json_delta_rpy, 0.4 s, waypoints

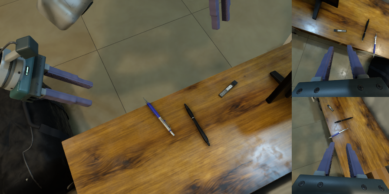R 330 -25 211, 22 65 -73, 92 -39 -7, 30. L 272 345 193, 44 1 -90, 38 -91 17, 35. Camera 610 6 671, -42 15 -89, 42 91 -4

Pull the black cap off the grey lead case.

{"right": {"position": {"x": 16.0, "y": 54.2, "z": -35.7}, "rotation": {"roll": -6.1, "pitch": -5.9, "yaw": 12.1}}, "left": {"position": {"x": 38.0, "y": -8.5, "z": -45.3}, "rotation": {"roll": 0.1, "pitch": 8.3, "yaw": 26.2}}}
